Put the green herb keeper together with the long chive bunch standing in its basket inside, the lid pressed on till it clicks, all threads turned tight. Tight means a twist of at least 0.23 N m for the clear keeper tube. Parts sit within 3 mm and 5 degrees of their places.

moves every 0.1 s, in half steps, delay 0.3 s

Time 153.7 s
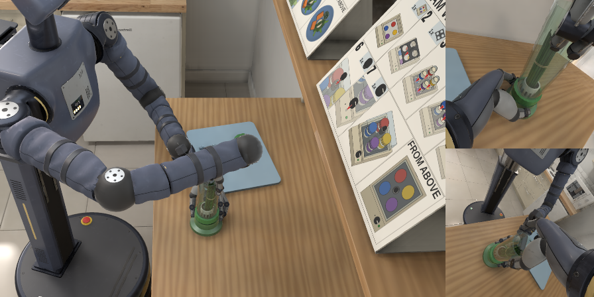C545 R504751462500600500429500571063t515507625i524585625m507584625r490540566l479539559e455703412 L505789464493557418400500508063t515488624i523409628m506411626r490457556l478458551e454777579

Ri500495500m500495500
Ri500495500m499500500
Ri500495500m500501500
Rt500512499i499495499m500494498r500500499
Rt501528497i499488498m500486497r500500497l500500498
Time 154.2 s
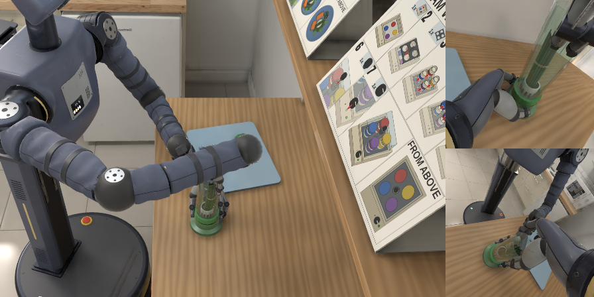C545 R504751462500600500429500571057t515506625i524577625m507579626r490540566l479539559e455703412 L505789464493558418400500508063t515488624i523409628m506411626r490457556l478458551e454777579

Rt503541491i498480495m499480494
R500500500500516500500t503541491i498479495m499480494r500500497l501500497
R500500500500556500500t503542489i497477494m499478493r500500497e465494454
R499500498500592500500t504542489l501501498
R498500497500606500500m500478493r500500497l500500498e434490424
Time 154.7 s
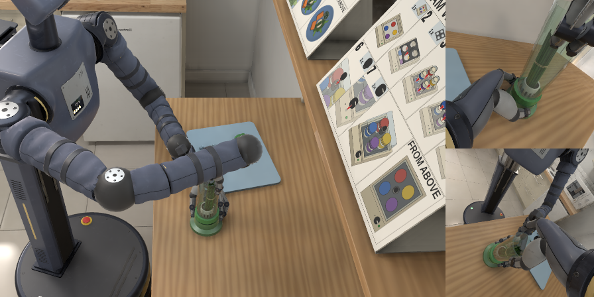C545 R504751462500600500430500572052t515510624i524576625m506577625r490540563l478540557e455703412 L505789464493558418400500508063t515488624i523409628m506411626r490457556l478458551e454777579

R499500498500606500500l500500498
R499500498502606499500r500501497l500500498e430476439
R499500498502602499500e438456453
R498500497502590499500r500501498l500501498
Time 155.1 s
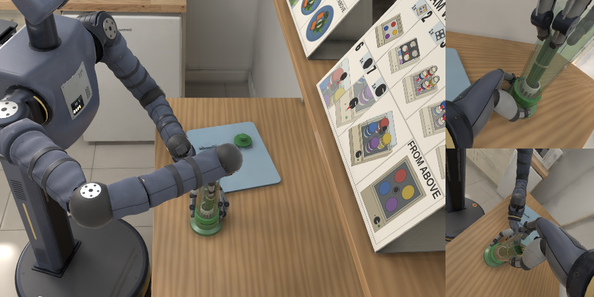C545 R504751462500600499488501599051t514510625i524576625m505577625r490540560l479540554e446702400 L504789464493557418400500508063t515488624i523409628m506411626r490457556l478458551e454777579

R497502500500580500500e469444488
R497502500500574500500
R497502500500570500500r500501499l500501499
R497502500498568501500e500474507
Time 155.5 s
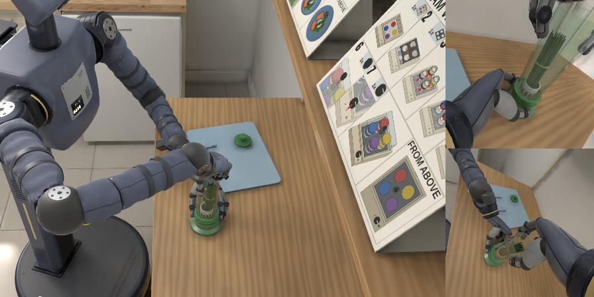C545 R505751462500600501555499583051t514510625i524576625m506577625r490541558l478541552e433695390 L504789464493557418400500508063t515488624i524409628m506411626r490457556l478458551e454777579

R497502500498572501500
R497502500498580501500r500502499
R497502500498584501500
R497502500498592501500 Lt505460489i498511501
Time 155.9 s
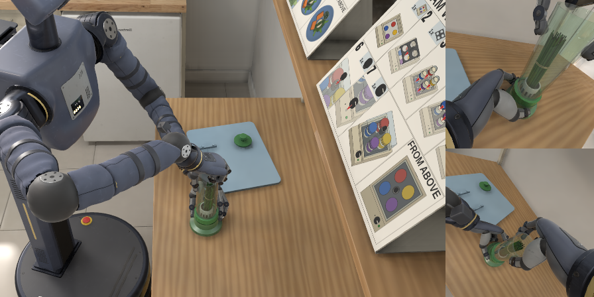C545 R505751462500600501589499545051t514510625i524576625m506577625r490542556l478542551e431685391 L504789464493557418400500508063t515488624i524409628m507411626r490457556l478458551e454777579

R498504501500602503500
R498504501500606503500e570486575
R497502502498608504500
R496502501498608504500
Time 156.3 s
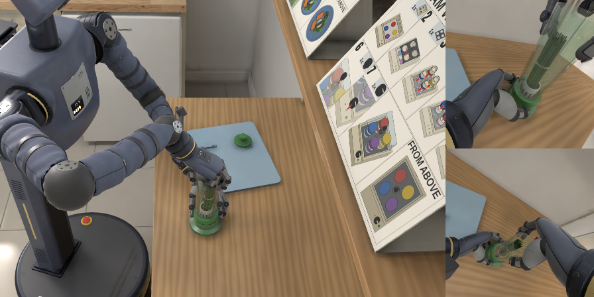C545 R505751461501600501598499482051t514510625i524576625m506577625r490543556l478542551e437683396 L504789464493557418400501508063t515488624i524409628m507411626r490457556l478458551e454777579

R497502502498608504500e558508579
R495504503500606503500e547490584
R495502503500604503500e537482579
R495502503500572503500t510541489i497477494
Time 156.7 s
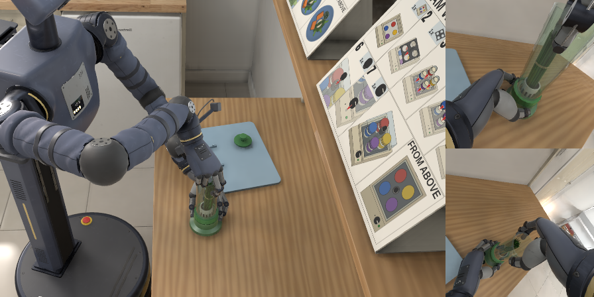C545 R505752461501600501556500417051t514510625i524576625m506577625r490543556l478542551e451682412 L504789464493557418400501508063t515488624i523409628m507411626r490457556l478458551e454777579

R496502505500532503500
R497502502t516541489m498475492
Rt518542489
Lt507460489
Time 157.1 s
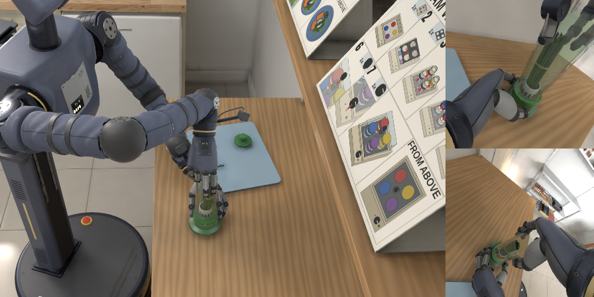C545 R505752461501600499501499400050t506511624i526575625m508578625r490543556l478542551e458680426 L504789464492557418400500509062t514488624i524409628m507412626r490457556l478458551e454777580

R498502504502516503500t519542488
R498502504501530502500t520542488i495478494
R498502504503528500500
hold
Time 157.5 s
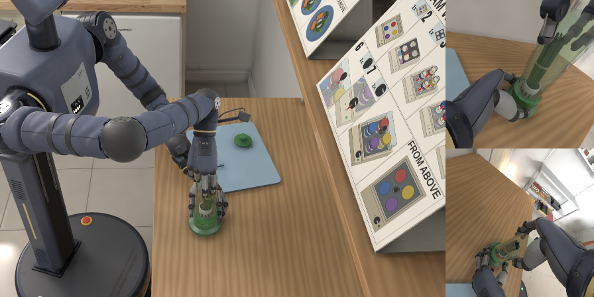C545 R505752461501600499499499400051t507511624i526575625m507578625r490543556l478542551e459680427 L504789464492557418400500510062t514488624i523410628m507413626r490457556l478458551e454776580

R501504504 Lt509461489
Li499510500m499520495
hold
hold
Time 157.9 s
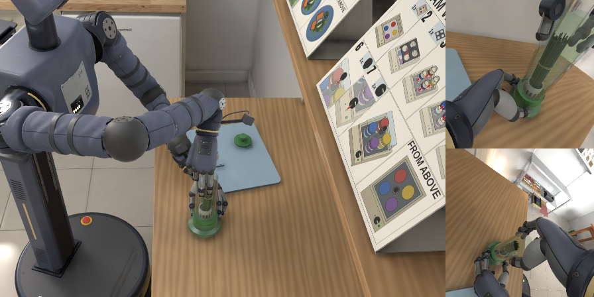C545 R504751461501600498486498401051t514511624i525576625m507578625r490543556l478542551e460682428 L504789465492557419400500510057t514486624i523411628m507416626r490457556l478458551e454776580

R501504504504506502500t514542488i496475494m499476493e501498504
R501504504504516502500e502492513
R502504506504526499500e501484519
R503506508504520499500
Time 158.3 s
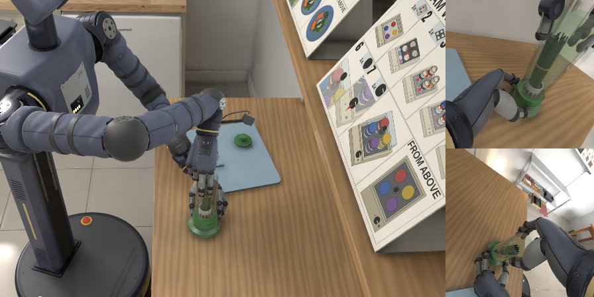C545 R504751461500600498486498401051t514511624i525576625m507578625r490543556l478542551e460682428 L504789465492558419400500510057t514486624i523411628m507416626r490457556l478458551e454776580

Rt506542488m499478493 Lt508468490i499510500m499516496
Lt507466489i499514499m500520496
R500508507507502500500t501542489m500480494 Lt507471491i499514497m500516497
R500508507507504500500 Lt506476494i500510498m500513499r500500501
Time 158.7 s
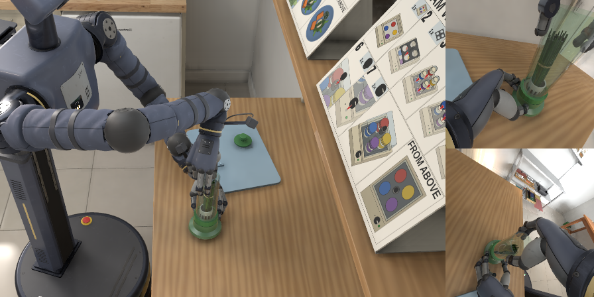C545 R504751461500600497475497403051t524510625i524577625m506576625r490543556l478542551e460679431 L504789466493558419400500509046t515478623i523413628m506422624r490457556l478458551e454777581

R502508506507512500500t500542489 Lt506481496i500505499m500509499l501501501
R502508506507520500500 Lt506486498i500501500m500506500r500501502l501501502
R502508506507526500500t500542489m500479494 Lt506492499i500498499m500503499r500501503l501501502
R503508508506526498500e503502508 Lt504495500i501496500m500502500r500501503l500501503
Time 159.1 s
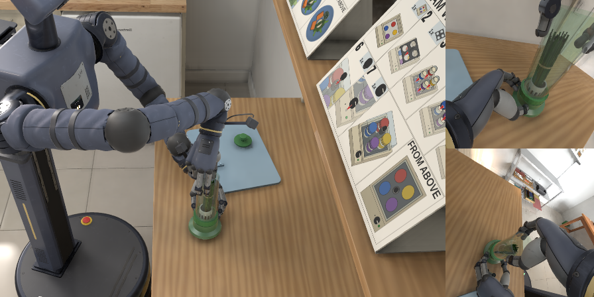C545 R504751461499600497473497404051t522510625i523577625m506576625r490543556l478542551e460679432 L504789466494558419400500508045t515480623i522415626m506424625r490458557l478458551e454777580

R503508508506516498500e500494507 Li501497500r500501503l500501503
Li501497500
Lr500500502
hold
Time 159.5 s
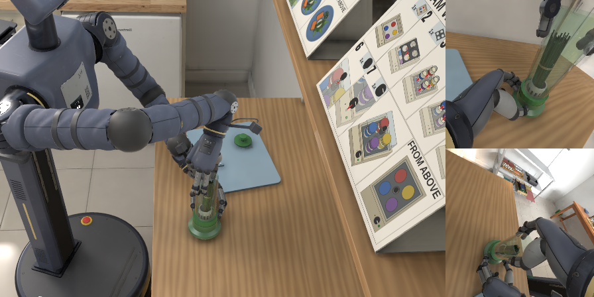C545 R504751461499600496457497410051t515511625i524577625m506578625r490543556l478542551e461680433 L504789465493558419400500508048t514481624i523412626m506424625r490459560l478460554e454777580

R505508507509504499500
R503508508509512499500
R502508506506522498500e502500506
R503508508506526498500e502494513 Ll501500501
R504508509509526499500e501496509 Lt502494500m500501499
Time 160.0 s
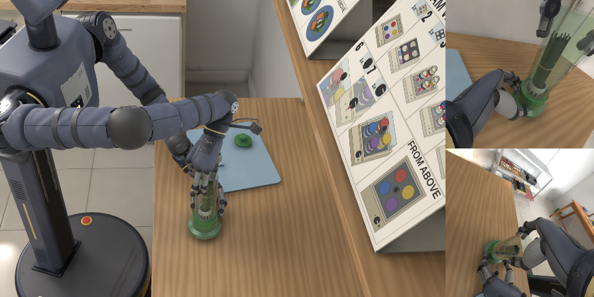C545 R504751461499600497456497410051t515511625i524577625m506578625r490543556l478542551e461679434 L504789465493558419400500509049t514481624i523410626m506424626r490459562l478460556e454776580

R503508508509518499500
R505508507
hold
Rt509541489m499476493
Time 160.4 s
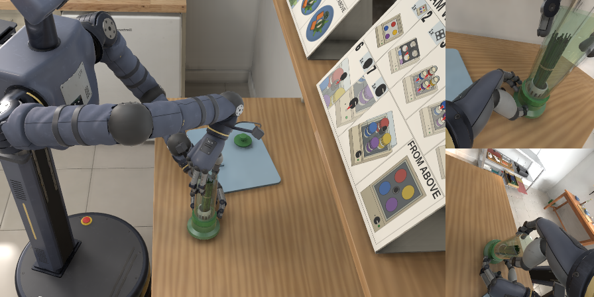C545 R504751461499600497442497418051t513511624i524577625m506578625r490543556l478542551e462679437 L504789466493558419400500509047t513480624i523410626m506425625r490459562l479460557e454776581

hold
Lt504496500
hold
R505508507508512497500e497486510
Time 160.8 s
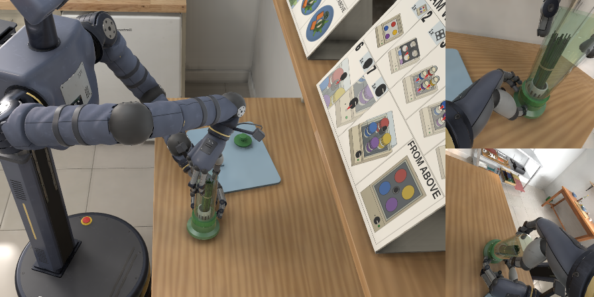C545 R504751461499600497440497420051t514511625i524577625m506578625r490543556l478542551e462679437 L504789465493558419400500509046t511480623i523410626m506426625r490459563l479460557e454776581

R503510508508522497500e496468530
R504508509508526497500e494462541
R506508508508526497500e495468538
R507508507507520495500e496482522
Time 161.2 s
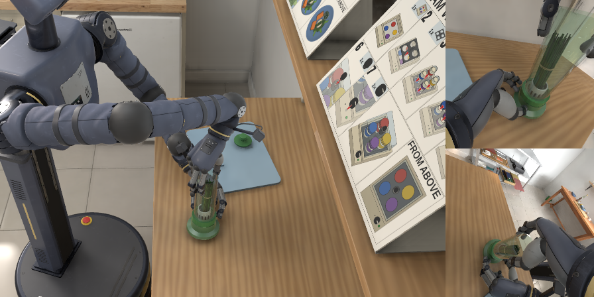C545 R504751460498600497438497422051t515511625i524577625m506578625r490543556l478542551e462677438 L504789465493558419400500509046t511479623i523410626m506426625r490459563l479460557e454777581

hold
hold
hold
hold
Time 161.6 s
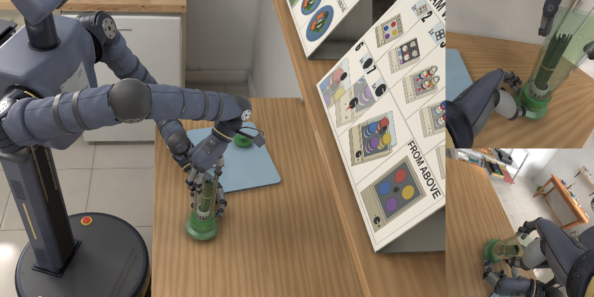C545 R503751461498600496426496432051t515511625i524577625m506578625r490543556l478542551e461671446 L504789466493558419400500509045t510479623i523410626m506426625r490459563l479460557e454776581

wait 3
Rt505526496i498485497m500486497
Rt501504500i500497500m500497500
Rt500499500i500501500m500501500
Rt501498500i499502500m499502500
Rt501497500i499503500m500503500 Lt504495500i500502500m500502500
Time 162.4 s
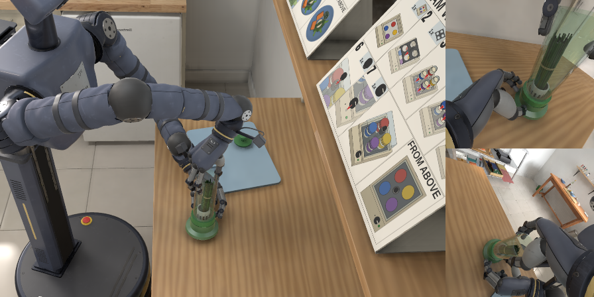C545 R503751461498600497426496433052t515510625i525577625m507578625r490543556l478542551e461671447 L504789466493558419400500509045t510479623i523410626m506426625r490459563l479460557e454776581

Rt501494499i499504500m500505500r500499501l500499501 Lt503496500
Rt500492499i498510500m500511500r500499502
Rt500496500i498510500m500508500r500498506l501498505 Li500502500m500502500
Rt500500501i498507500m500504500r500499504l501499504 Lm500503500
